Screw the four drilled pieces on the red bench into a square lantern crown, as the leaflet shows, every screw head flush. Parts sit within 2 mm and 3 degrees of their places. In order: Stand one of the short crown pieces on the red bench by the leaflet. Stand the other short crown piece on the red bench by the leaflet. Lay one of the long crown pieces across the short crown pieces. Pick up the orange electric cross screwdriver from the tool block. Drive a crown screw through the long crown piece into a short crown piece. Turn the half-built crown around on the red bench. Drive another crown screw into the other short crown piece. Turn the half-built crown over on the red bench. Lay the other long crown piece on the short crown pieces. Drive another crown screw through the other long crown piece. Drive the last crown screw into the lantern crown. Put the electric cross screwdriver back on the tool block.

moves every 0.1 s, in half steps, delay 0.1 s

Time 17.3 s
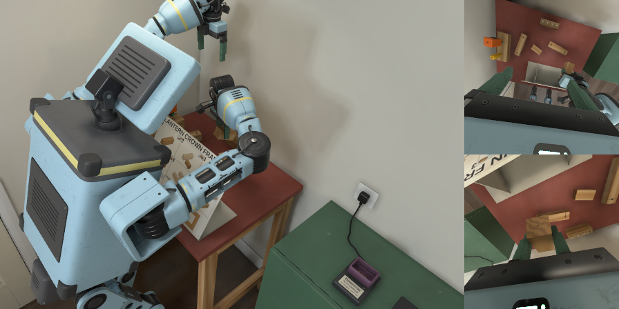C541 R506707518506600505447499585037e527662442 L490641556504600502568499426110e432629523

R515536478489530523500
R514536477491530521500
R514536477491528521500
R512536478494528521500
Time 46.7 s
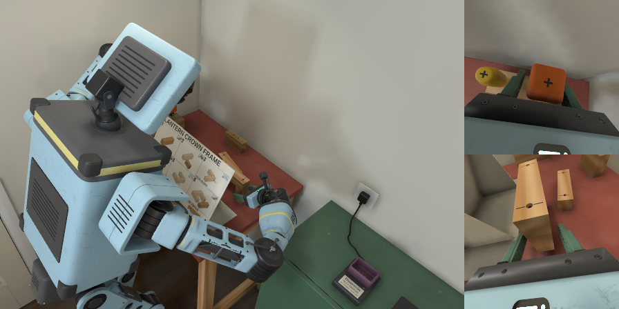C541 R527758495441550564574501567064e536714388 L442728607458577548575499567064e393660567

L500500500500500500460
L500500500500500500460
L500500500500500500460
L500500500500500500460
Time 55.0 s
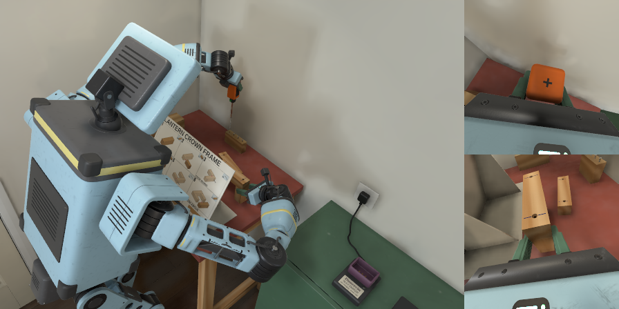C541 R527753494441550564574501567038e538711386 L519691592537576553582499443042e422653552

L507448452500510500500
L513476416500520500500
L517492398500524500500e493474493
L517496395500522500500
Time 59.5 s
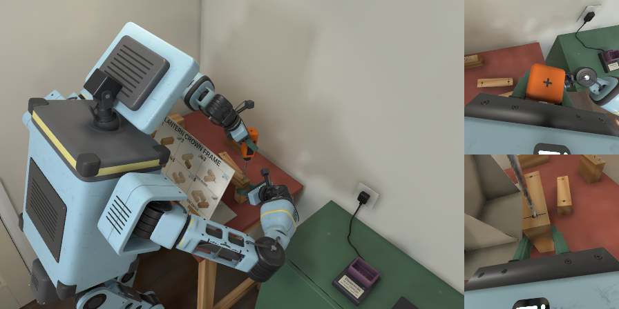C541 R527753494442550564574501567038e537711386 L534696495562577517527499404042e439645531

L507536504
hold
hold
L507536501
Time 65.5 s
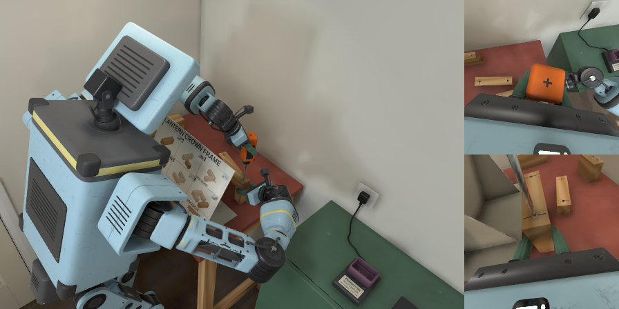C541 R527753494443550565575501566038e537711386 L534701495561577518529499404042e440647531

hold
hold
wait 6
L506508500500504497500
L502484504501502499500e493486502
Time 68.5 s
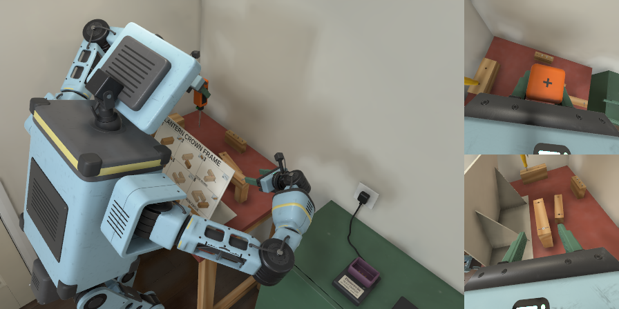C541 R535724485443550565576501565064e540698376 L485679549544577546573499432042e391634556

R500400500e509460505
R500402500e509458508
R500404500
R500410500
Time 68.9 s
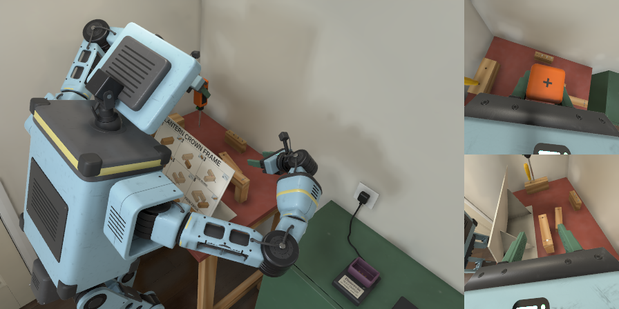C541 R536699485443550565576501565064e542688378 L485679549544577546573499432042e391634556

R500430500
R497452500
R499476501
R500492500
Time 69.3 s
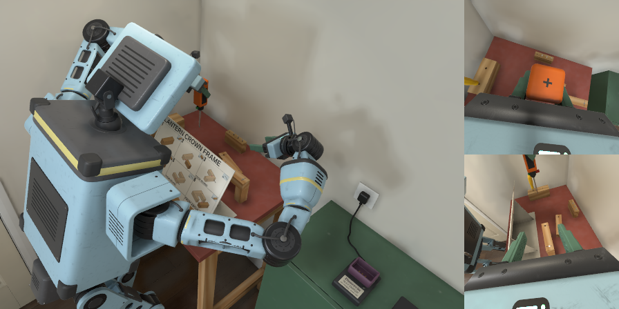C541 R535686485443551565576501565064e543684380 L485679549544577546573499432042e391634556

hold
hold
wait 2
Re500482494
Re500466492
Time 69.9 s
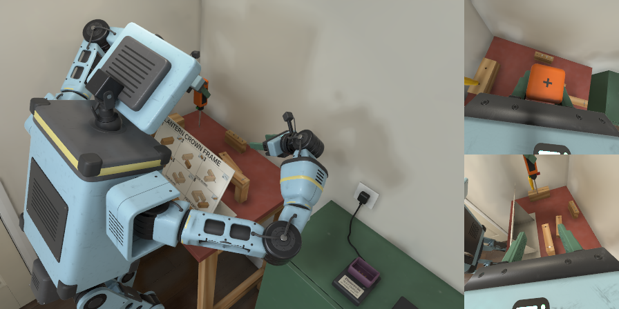C541 R535686485443550565576501565064e543682380 L485679549544577546573499432042e391634556

Re498460490
R500500500e498462493
Re497464492
Re497466494
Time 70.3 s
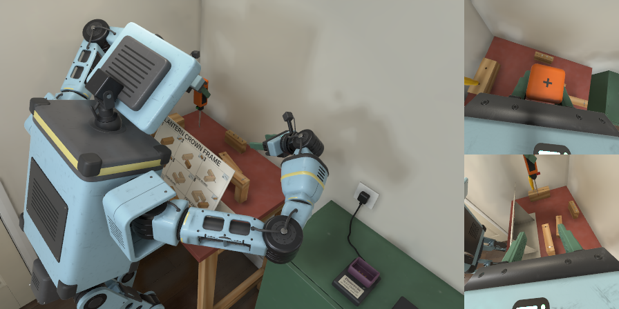C541 R535685485443550565576501565064e542674378 L485679549544577546573499432042e391634556

Re496464493
Re496466496
Re494462497
Re493462496
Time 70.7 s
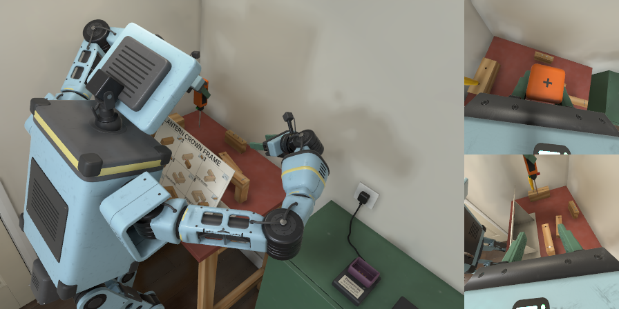C541 R536686485443550565576501565064e541667377 L485679549544577546573499432042e391634556

Re494466500
Re493466504
Re494464503
R500500500e490456505 Le497494497
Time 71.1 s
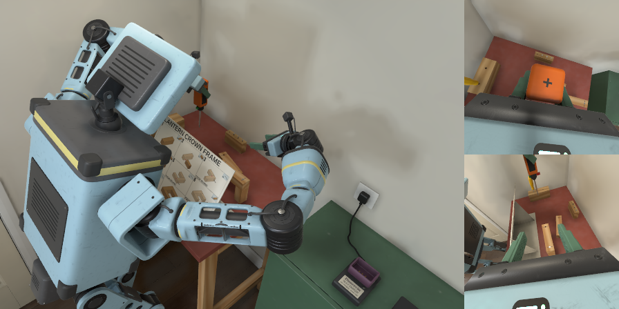C541 R536686485443551565576501565064e540660377 L485679549544577546573499432042e391634556

Re489456506
Re490464507
Re487458507
R499498501500498500500e488462510
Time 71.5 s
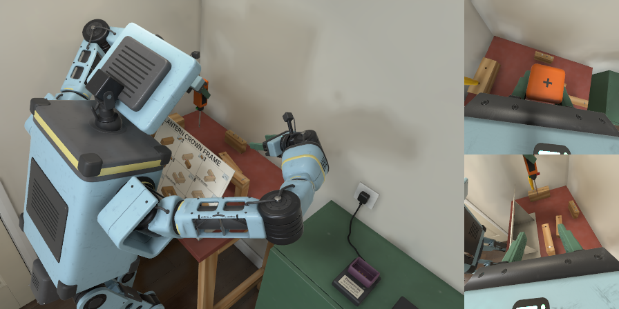C541 R536685485443551565576501565064e537651378 L485679549544577546573499432042e391633556

Re488464513
Re489470509
hold
hold
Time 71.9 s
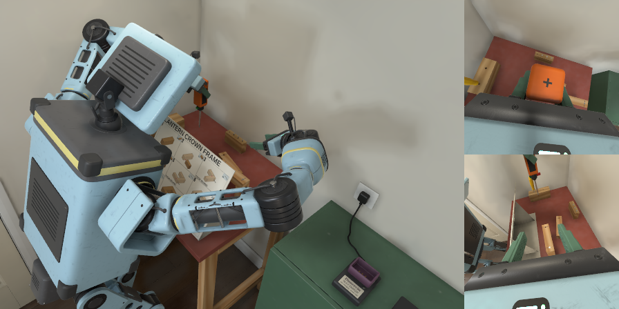C541 R536685485443551565575501566064e535645380 L485679549544577546573499432042e391633556

hold
hold
R500500500500502500500
R499504501499508499500
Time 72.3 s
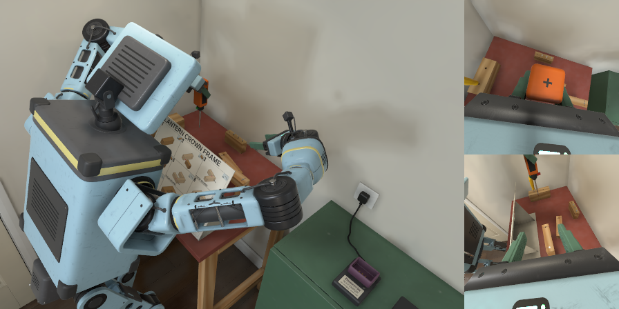C541 R536685485443551565576501565064e536645380 L486679549544577546573499432042e391633556

R499510504494516497500e498504484
R497514509491524497500e497504477
R497520511489532495500e494496480
R496520513487534493500e490486485
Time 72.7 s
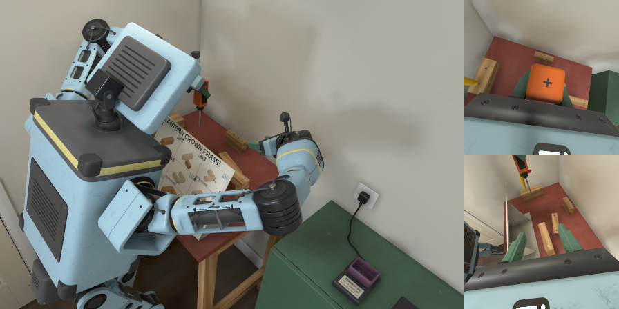C541 R535688487453555569584502554064e535646377 L486679549544577546573499432042e391634556

R496522513489534495500e487478493
R496522513489534495500e483468500
R496518513487534496500e479456510
R495522511486536498500e475448521
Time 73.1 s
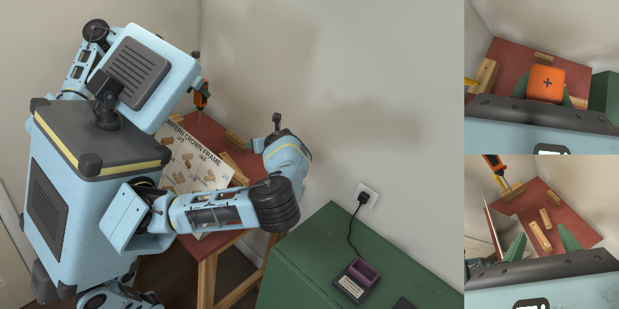C541 R534693490477564573596503528064e531639376 L486679549544577546573499432042e391634556

R496522510486536498500e478456523
R495522509486534498500e485468524
R495522509487532499500e487472529
R496520510486534500500e485470536
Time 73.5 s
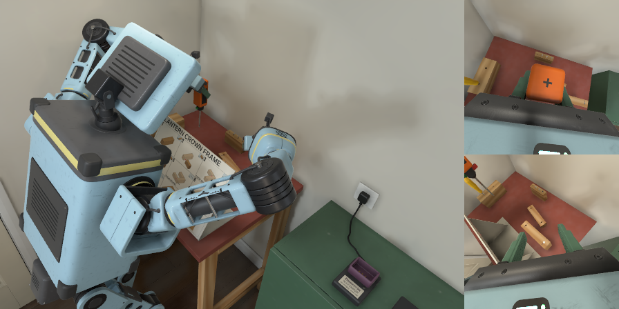C541 R533698492496571570600502503064e527631381 L486679549544577546573499432042e391633556

R495526509484536502500e486472541
R493520510487536502500e481470546
R493522510487536502500e479470552
R495524509486536503500e480474553
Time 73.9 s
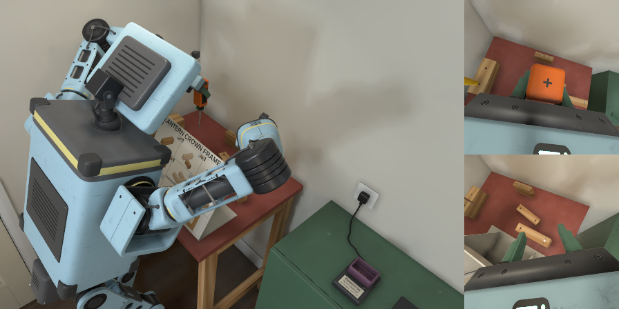C541 R532703494513578561597502477064e524625391 L485679549544577546573499432042e391633556

R493524507487536505500e484482551
R493524507487536505500e491492550
R492524509487534505500e497502550
R492522509489534506500e501508548
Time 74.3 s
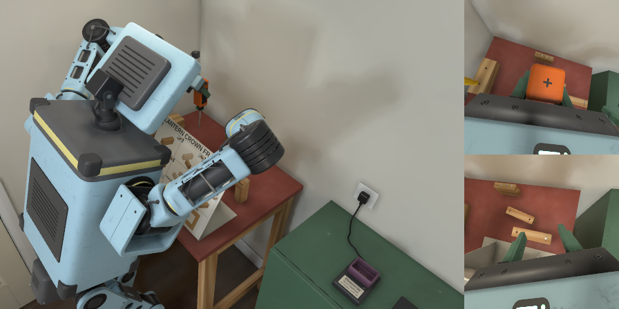C541 R531708496525584548588501453064e522623402 L485679549544577546573499432042e391633556

R489522509489536509500e504514545
R489522509489536509500e507518545
R489526506489534509500e508524546
R489522509490534507500e507522542
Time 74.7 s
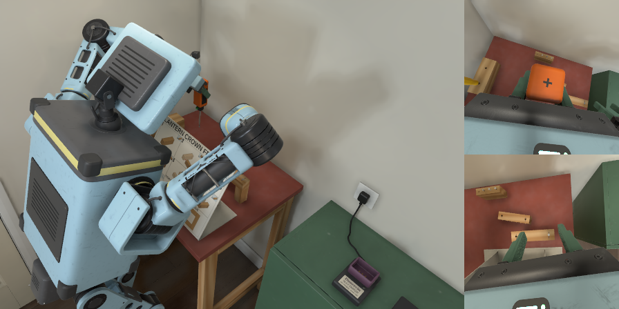C541 R528713498530589534573501431064e523626412 L485679549544577546573499432042e391633556

R487524507490534510500e510528542
R488522510492534512500e510530539
R489522509492534512500e511534538
R487526507492534512500e514542538
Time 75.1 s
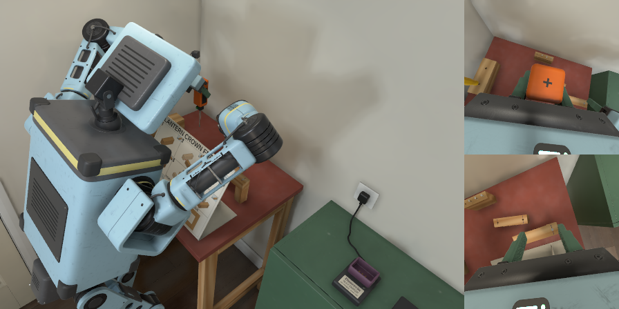C541 R526718500530593520552501415064e525633421 L485679549544577546573499432042e391633556

R486522509493534510500e512540534
R486524509495534511500
R485522510496534513500
R485520510496534513500
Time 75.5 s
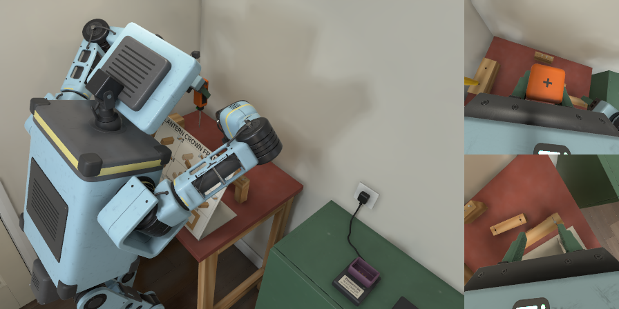C541 R523722501526596509532500405064e527639426 L486679549544577546573499432042e391633556

R485522510496534513500
R485522510497536511500
R485522510499534513500
R486520512500534514500
